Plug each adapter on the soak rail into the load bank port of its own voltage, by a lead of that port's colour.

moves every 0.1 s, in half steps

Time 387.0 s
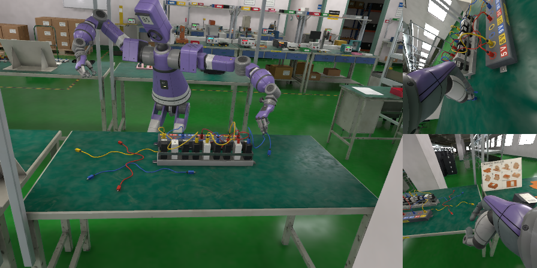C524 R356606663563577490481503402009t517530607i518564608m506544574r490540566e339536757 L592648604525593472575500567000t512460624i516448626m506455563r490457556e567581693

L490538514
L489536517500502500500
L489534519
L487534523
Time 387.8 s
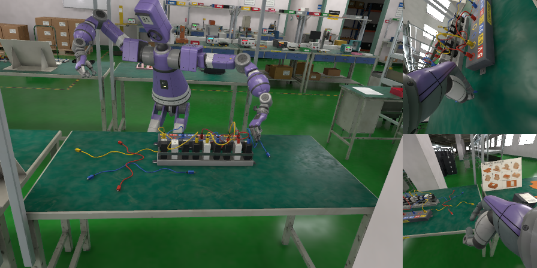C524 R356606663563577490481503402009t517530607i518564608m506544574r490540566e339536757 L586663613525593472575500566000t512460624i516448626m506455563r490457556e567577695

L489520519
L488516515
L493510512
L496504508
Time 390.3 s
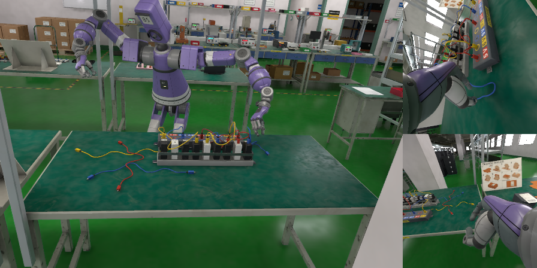C524 R356606663563577490481503402009t517530607i518564608m506544574r490540566e339536757 L590652612529588462580500561012t515472624i515435626m507457574r490460566e567570697

L521468481495504496500
L514480488
L507490493499500498500
hold
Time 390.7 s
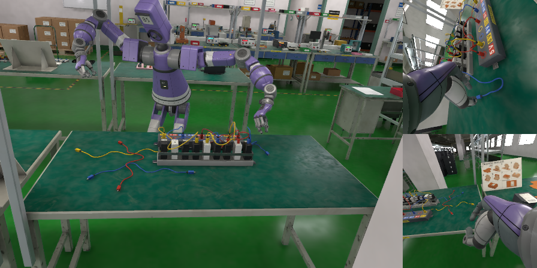C524 R356606663563577490481503402009t517530607i518564608m506544574r490540566e339536757 L592648610530587460580500560012t515472624i515435626m507457574r490460566e567570696

hold
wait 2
L497482499498498501500
L495466496498496504500
L488456493494490509500
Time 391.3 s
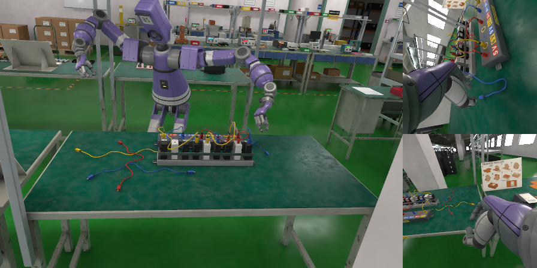C524 R356606663563577490481503402009t517530607i518564608m506544574r490540566e339536757 L592644609530586460579501561011t515472624i515435626m507457574r490460566e566567697

L479458490493484514500
L472462487490478518500
L471470485492476520500
L470476484490476521500
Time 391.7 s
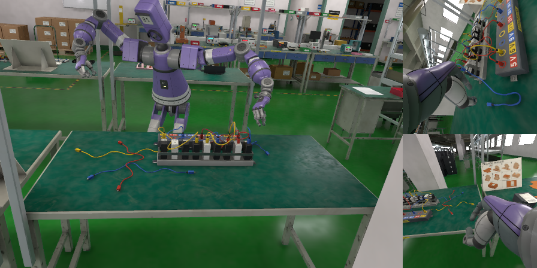C524 R356606663563577490481503402009t517530607i518564608m506544574r490540566e339536757 L587636607525587458568515572011t515472624i515435626m507457574r490460566e566562700

L468482485490474521500
L470486486492476520500
L468486485493476522500
L466490484493474522500
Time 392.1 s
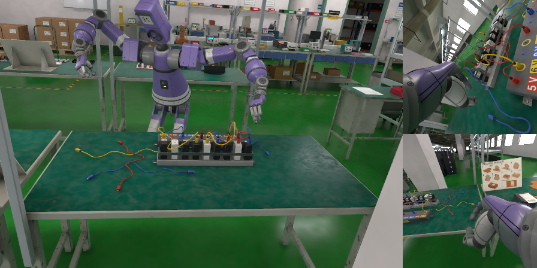C524 R356606663563577490481503402009t517530607i518564608m506544574r490540566e339536757 L579632603519588457549530582011t515472624i515435626m507457574r490460566e566561704

L466492484493474522500
L467494483493476522500
L467496483493476522500
L468498485494476520500
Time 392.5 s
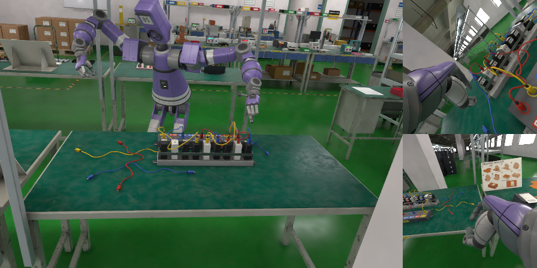C524 R356606663563577490481503402009t517530607i518564608m506544574r490540566e339536757 L572631599513588455527541587011t515472624i515435626m507457574r490460566e568565708

L470498486495478518500
L472498487495482515500
L478498488496486512500
L486500493497490509500
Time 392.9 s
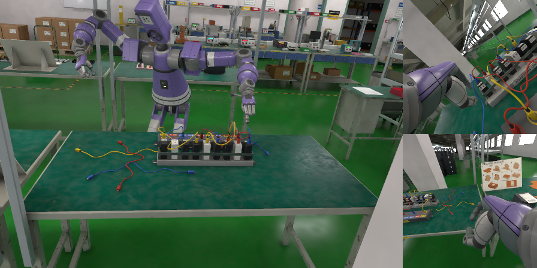C524 R356606663563577490481503402009t517530607i518564608m506544574r490540566e339536757 L566631597509588454509546589011t515472624i515435626m507457574r490460566e570573710

L492500496499494506500
L496500498499496503500
hold
hold
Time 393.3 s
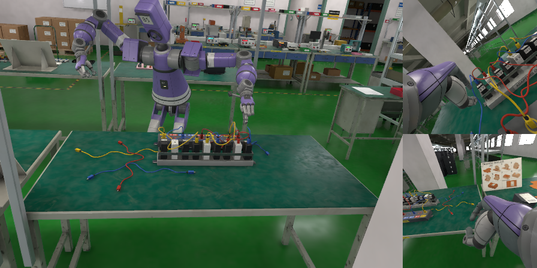C524 R356606663563577490481503402009t517530607i518564608m506544574r490540566e339536757 L564631596508588453504547588011t515472624i515435626m507457574r490460566e570575710

hold
B500502503
B500507510
B501513520
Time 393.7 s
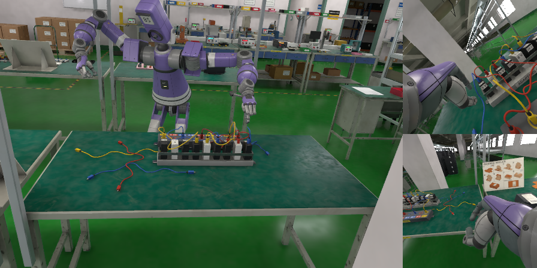C524 R359606660563577491483503402009t517530607i518564608m506544574r490540566e340536755 L569630598509588453503547588011t515472624i515435626m507457574r490460566e571575711

B501520531
B500526540
L503502501 B500531546
B500533549
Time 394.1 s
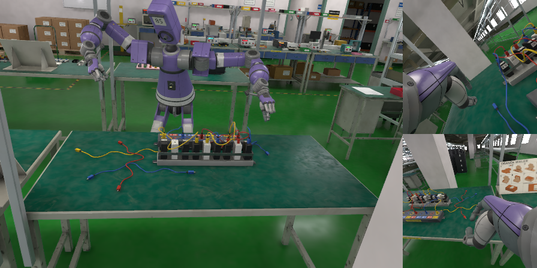C524 R382606647564577500495504400009t517530607i518564608m506544574r490540566e350536740 L598631612515588455492547588011t515472624i515435626m507457574r490460566e585575723

B500533549
B499532548
B499529544
B500525539
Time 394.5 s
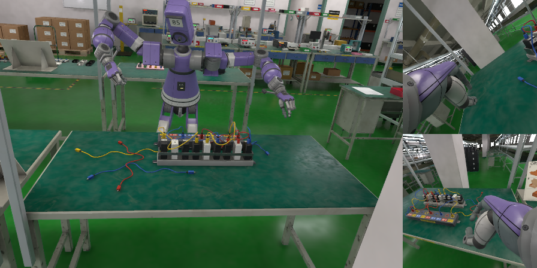C524 R410606636563577509509504400009t517530607i518564608m506544574r490540566e365536723 L629631632521588457479547586011t515472624i515435626m507457574r490460566e601575740

B501520531
B500514521
B500506510
hold
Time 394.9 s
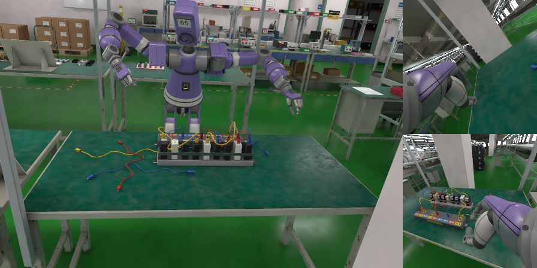C524 R421606633562577512515503401009t517530607i518564608m506544574r490540566e373536715 L640631641523588458474547585011t515472624i515435626m507457574r490460566e607575749

hold
hold
hold
hold
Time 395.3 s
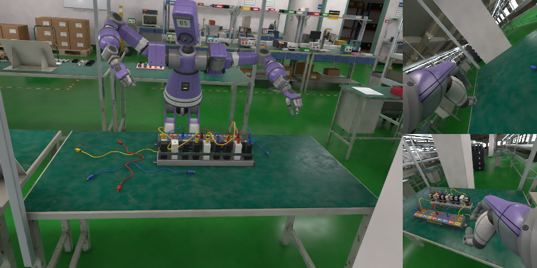C524 R421606633562577512515503401009t517530607i518564608m506544574r490540566e373536716 L640631640523588459475547585011t515472624i515435626m507457574r490460566e607575749

hold
hold
Li500499500
Lt499506502i499492502
Lt499519503i499478502
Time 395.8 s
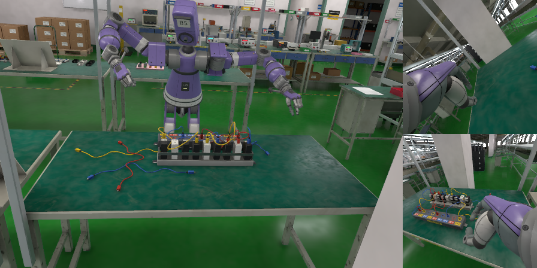C524 R421606633562577512515503401009t517530607i518564608m506544574r490540566e373536716 L640631640523588459475547585014t515473625i515433626m507457574r490460566e607575749

Lt500531501i500470500
Lt501532497i501469496
Lt501522496
Lt500511497
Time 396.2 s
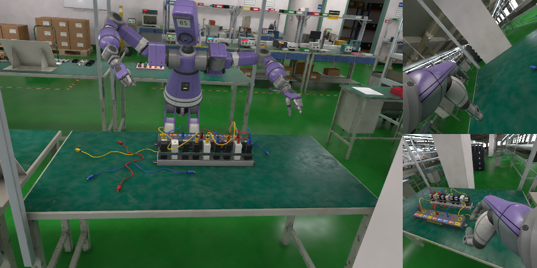C524 R421606633562577512515503401009t517530607i518564608m506544574r490540566e373536716 L640631640523588459475547585066t515508624i515397624m507457574r490460566e607575749

hold
hold
Lt500497501i500502501
L494500494498496504500t500490502i500512502
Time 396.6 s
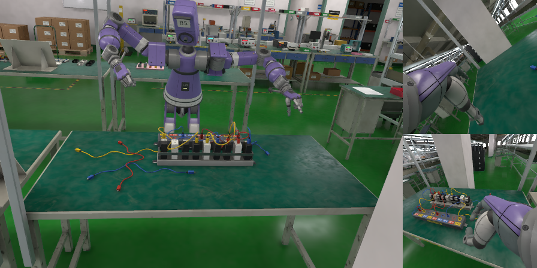C524 R421606633562577512515503401009t517530607i518564608m506544574r490540566e373536716 L640631640523588459474547585069t515510624i515396624m507457574r490460566e607575749

L488502489496490508500t500485501i500517499
L481502482493484512500t500488499i500514497
L476502478493480514500t500491495i500510490
L472502473490476518500t500492490i501510484
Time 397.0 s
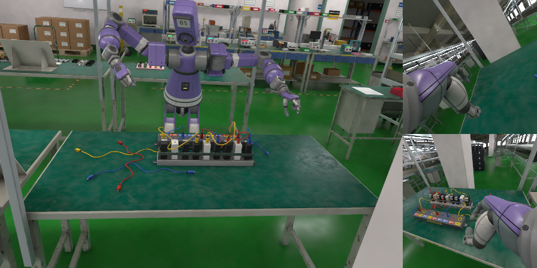C524 R421606633562577512515503401009t517530607i518564608m506544574r490540566e373536716 L635631636520588457459548578043t515494622i515416618m507457574r490460566e607579748

L467504469490474521500t501489484i501510487
L467506469492472520500t501490486i501510492
L466508470492472520500t501489491i501510498
L466510470492472520500t501490497i501505500
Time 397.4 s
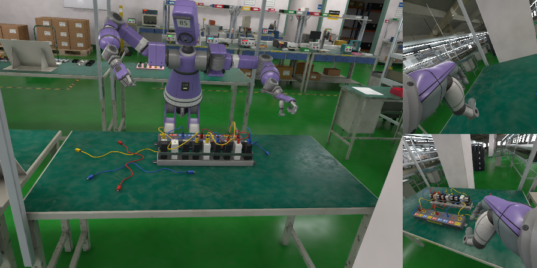C524 R421606633562577512515503401009t517530607i518564608m506544574r490540566e373536716 L627633629515588454436544563023t517481606i517430607m507457574r490460566e609582741

L467510469492472520500t501489499i501505500
L464512466492470520500t500497501i500501500
L465514468493470519500t499502500i500504499m500500499r500499499
L464516466494472520500t500503500i500503500m499500500r500499500
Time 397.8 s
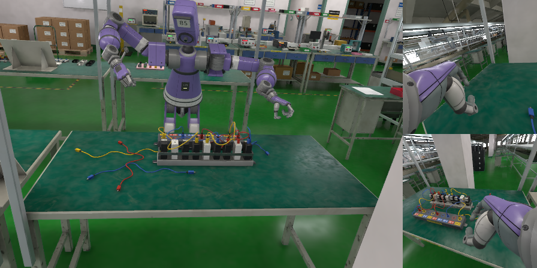C524 R421606633562577512515503401009t517530607i518564608m506544574r490540566e373536716 L620635622513587452418536544016t516476607i517433607m507457574r490460565e609586730

L465518465494472520500t500498499
L464518466496470519500t501496500r500500501
L464520466495470518500
L463522465495470518500t500498499i500504499m500500499r500500499
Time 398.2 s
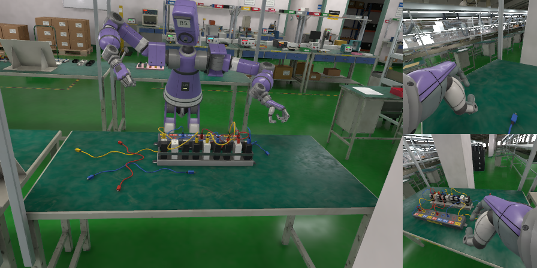C524 R421606633562577512515503401009t517530607i518564608m506544574r490540566e373536716 L612640614511586451406525523012t517473606i517434608m506457574r490459566e608591716

L461526466497470517500t500499500i500501500m500499500r500501500e479514425
L461528466497468517500t500499499i500502499e475516426
L461530463497468517500t500499500i500498500
L461540463499468517500
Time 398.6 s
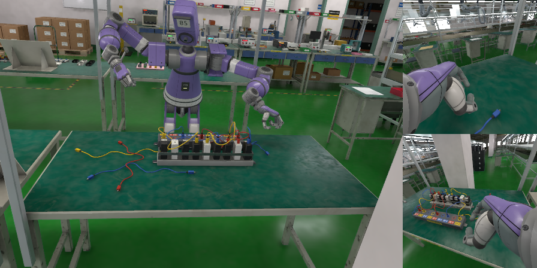C524 R421606633562577512515503401009t517530607i518564608m506544574r490540566e373536716 L603646606511587451401512499011t517471606i518435607m506456574r490460566e602595700

L463542462498470516500t500500501
L463552462499470513500
L468556466499472510500
L477556472498480508500
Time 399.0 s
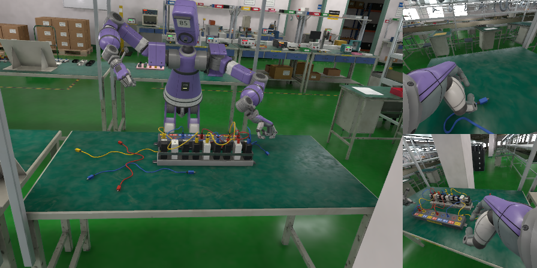C524 R421606633562577512515503401009t517530607i518564608m506544574r490540566e373536716 L596658598513587453403502477011t517471607i518434607m506456574r490460566e592602685

L486552478499488506500
L494538487499494503500r500499500
L498522494e489504490
L501512497
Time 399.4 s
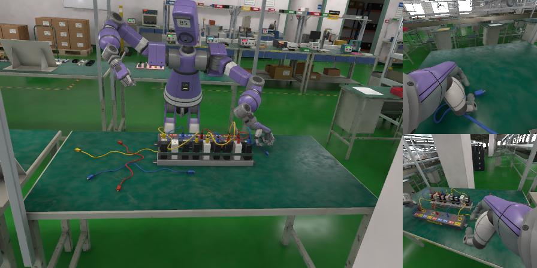C524 R421606633562577512515503401009t517530607i518564608m506544574r490540566e373536716 L595665596513587453404500473012t517472607i518434607m506456574r490460566e587606680

hold
hold
hold
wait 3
L506510487
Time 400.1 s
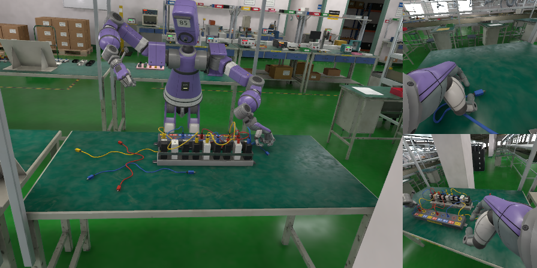C524 R421606633562577512515503401009t517530607i518564608m506544574r490540566e373536715 L595666596513587453404500473012t517472607i518434607m506456574r490459566e587606680

L512520475501500502500
L512532475
L508536480
L503528491
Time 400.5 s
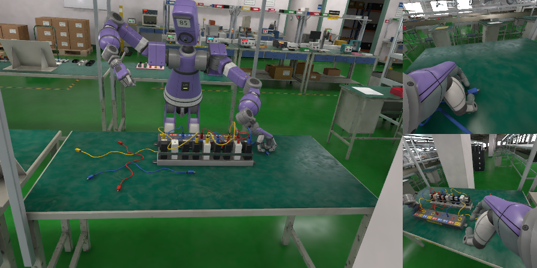C524 R421606633562577512515503401009t517530607i518564608m506544574r490540566e373536715 L597672591513588454404500473012t517472607i518434607m506456574r490459566e582609676

L501514497
L500506500
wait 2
Lt500497500i500502500
Lt500495500i500505500
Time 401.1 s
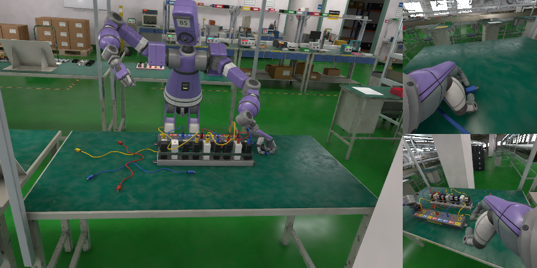C524 R421606633562577512515503401009t517530607i518564608m506544574r490540566e373536715 L597674591513588454404500473011t517471606i518434607m506456574r490459566e581610676

hold
Li501505500
Li501505500
Lt500499500
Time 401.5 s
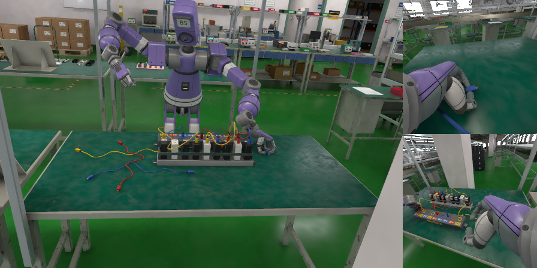C524 R421606633562577512515503401009t517530607i518564608m506544574r490540566e373536715 L597674591513588454404500473003t518466606i519440608m506456574r490459566e581610676

Lt500498500i500505500
Lt500499499i500503499r500500499
Lt501491495i502509495m500500498r500500497
Lt502484491i503514490m500500497
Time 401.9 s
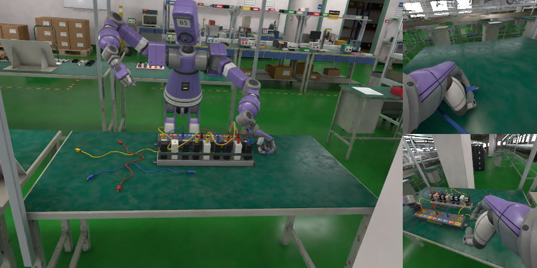C524 R421606633562577512515503401009t517530607i518564608m506544574r490540566e373536715 L597674591513588454404500473002t518466605i519442607m506456573r490459564e581610676

Lr500500497
Lt501488494i502512493m500500497r500500497
Lt500491496i501509496m501500497r500500497
Lt501489495i502511494m501500497r500500497
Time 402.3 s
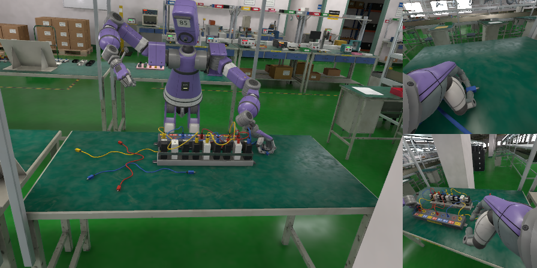C524 R421606633562577512515503401009t517530607i518564608m506544574r490540566e373536716 L597674591513588454404500473001t518465606i519442608m506456569r490459561e581610676

Lt501491496i501509495m500500497r500500497
Lt501492496i500509495m500500497
Lm500500497r500499497
Lt501491496m500500497
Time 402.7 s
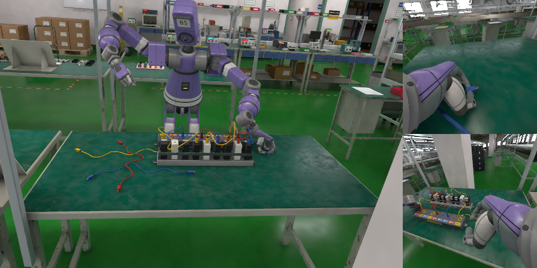C524 R421606633562577512515503401009t517530607i518564608m506544574r490540566e373536716 L597674591513588454404500473002t518466606i518443608m507456565r490459557e581610676

Lt501489495i502511494
Lt502487493i503513492m500499498r500499499
Lt502485492i503514491
L500500500t502482490i504517489r499499499
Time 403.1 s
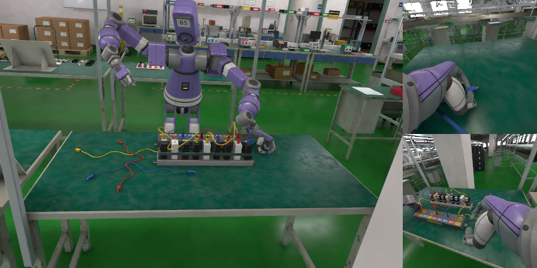C524 R421606633562577512515503401009t517530607i518564608m506544574r490540566e373536715 L597674591513588454404500473002t518466606i518443608m507455563r490458556e581610676

L500484500t502481489
L499464498502502499500t502483491i504516490
L492440496503508498500t501488493i502512492m500500499r500499500e517468501
L483424489508514497500t501492496i502509495e517458501
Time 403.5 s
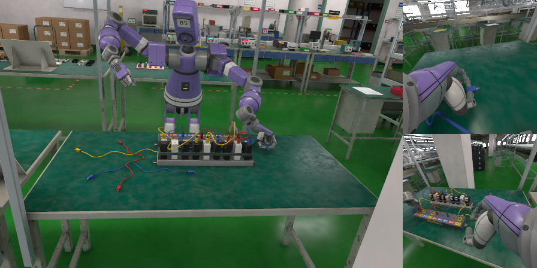C524 R421606633562577512515503401009t517530607i518564608m506544574r490540566e373536716 L596664590512588455403501477001t518465606i524443608m507455562r489457555e583606676

L478420488512520497500e512460497
L471420485516528495500e508460495
L468432485516530492500m500500501
L467440486516532492500
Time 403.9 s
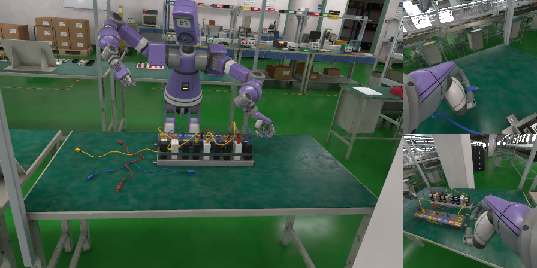C524 R421606633562577512515503401009t517530607i518564608m506544574r490540566e373536716 L589648587508593463400508498002t518466606i519443608m507455562r489456555e585598675

L466452489513532491500
L466454489512534490500
L468462492512532490500
L468464492512532490500
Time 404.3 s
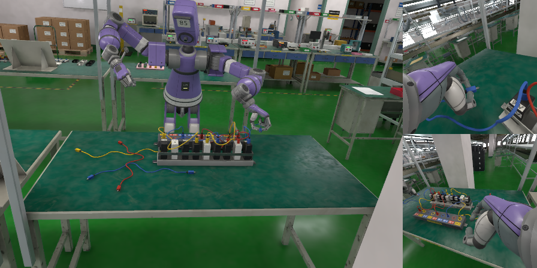C524 R421606633562577512515503401009t517530607i518564608m506544574r490540566e373536716 L582639585507595471404514524002t518466606i519443608m507455563r489456555e585593675

L468468492512534490500
L467472493511534488500e502476499
L468474495508532487500
L467474498507534486500
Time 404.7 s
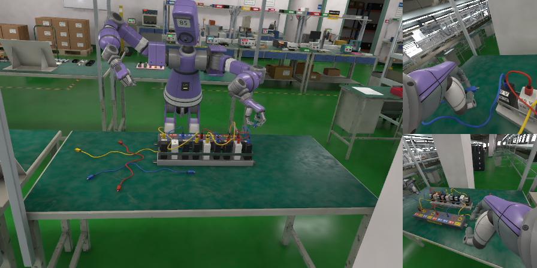C524 R421606633562577512515503401009t517530607i518564608m506544574r490540566e373536716 L575632584510597476415520549002t518466606i519443608m507455563r489456555e586588674

L468478499507534486500
L468480499507532486500
L468484499506532484500
L469486501506532484500
